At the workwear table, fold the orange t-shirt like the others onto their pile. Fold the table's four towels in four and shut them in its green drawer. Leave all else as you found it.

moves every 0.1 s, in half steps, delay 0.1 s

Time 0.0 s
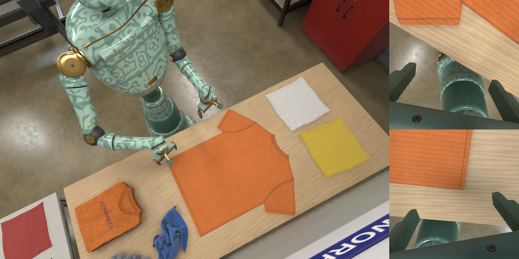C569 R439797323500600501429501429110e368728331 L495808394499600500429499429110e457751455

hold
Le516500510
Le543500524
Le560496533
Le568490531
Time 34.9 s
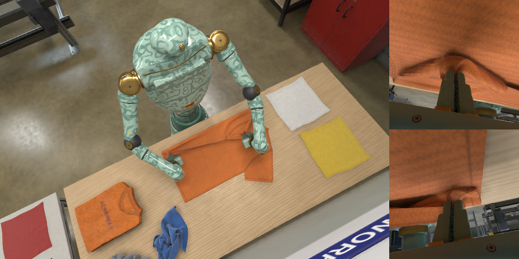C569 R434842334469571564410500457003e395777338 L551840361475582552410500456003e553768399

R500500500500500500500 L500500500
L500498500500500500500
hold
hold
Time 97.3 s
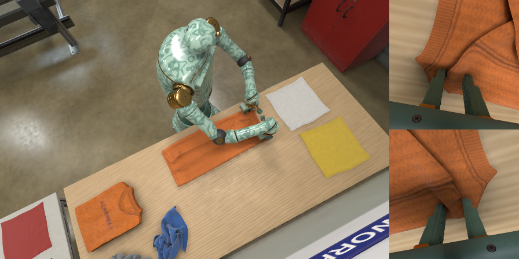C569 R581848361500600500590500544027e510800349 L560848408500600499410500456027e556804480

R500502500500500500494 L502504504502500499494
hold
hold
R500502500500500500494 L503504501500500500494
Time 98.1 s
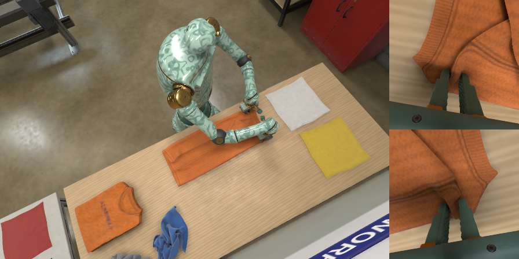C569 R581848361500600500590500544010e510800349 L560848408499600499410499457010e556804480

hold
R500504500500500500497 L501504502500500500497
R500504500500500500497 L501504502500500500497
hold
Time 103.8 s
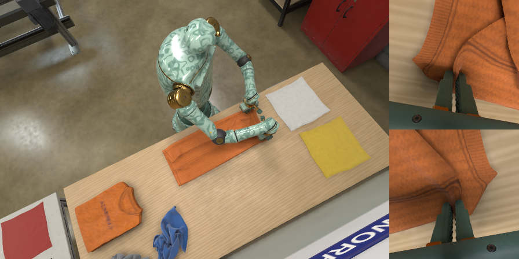C569 R581848361500600500590500544006e510800349 L560848408500600500410500457007e556804479

R494456496496502511500 L496458500497500508500e512488501
R494444496496500511500 L495446498495500509495
R492444497495500509500 L490446498495500509500
R489448496495500507500 L489450496497500508500
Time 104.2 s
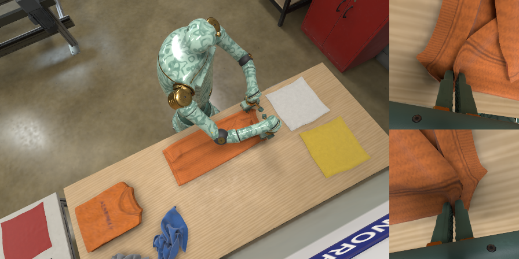C569 R580840360494600497590506543006e513795347 L559840407494600497410493457004e560800480

R488454494498500505500 L486454494498500505500
R485456492500500504500e503460465 L483456493500500504500
R485456492498500505500e501450460 L483456493500500504500
R485454492e502448463 L485456492497500504500
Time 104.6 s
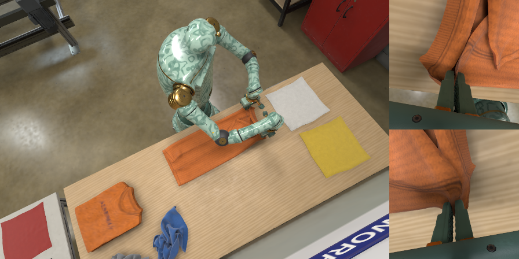C569 R577830359491599495589510543006e514787341 L556830406491599496410490457004e564794478

R485456492499500503500e499454470 L485456492497500504500
R483456493500500504500e499454471 L483458493
R483456493e498452472 L483458493499500503500
R480458490502502499500 L480458490500500500500
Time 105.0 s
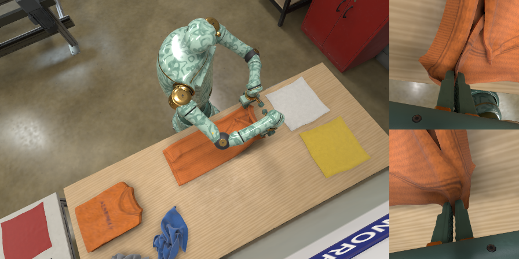C569 R574821357488599494589513543006e514777334 L553820404489599494411488457004e567787476

R477456489502500495500 L474456488503500496500
R472458487503500492500 L469458486505500493500
R472458487505500491500 L472458487505500491500e504454467
R473458486505500493500 L472458487505500491500e501456466
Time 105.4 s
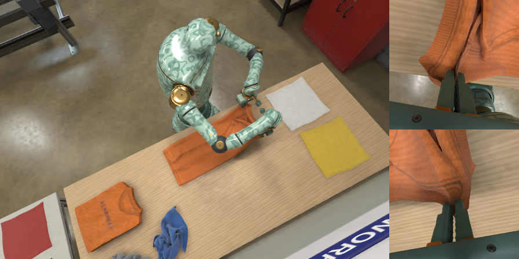C569 R569812355493600496590508543006e508772327 L548811401493600496410492457004e569777469

R474458488505500493500 L472458487504500494500
R474458488505500493500 L473458486504500494500
R474460488504500494500 L474460488504500494500
R483474493 L483474493
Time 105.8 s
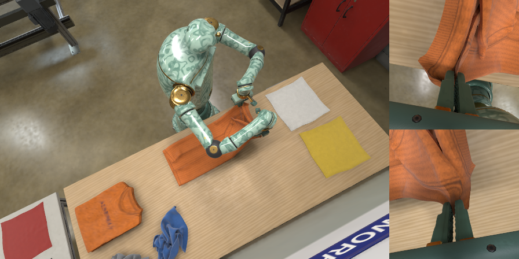C569 R563803352499600500590501544006e501768321 L542802398499600499410498457004e569766463

L493490499501500497500
R501500502500500500500
hold
hold
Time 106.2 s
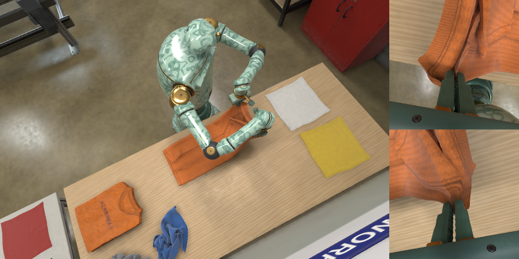C569 R562801351500600500590500544006e500767320 L540800398500600500410500457004e569764462

hold
hold
R500498500
R502498499
hold
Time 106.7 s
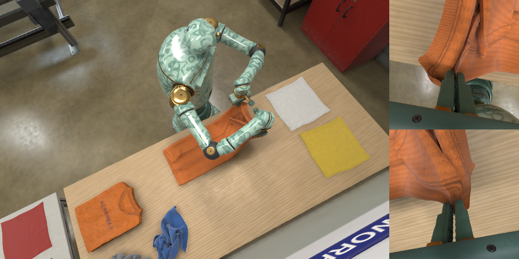C569 R562801351500600500590500544006e500767321 L540800398500600500410500457004e569764462

R500498500
hold
hold
B499499500
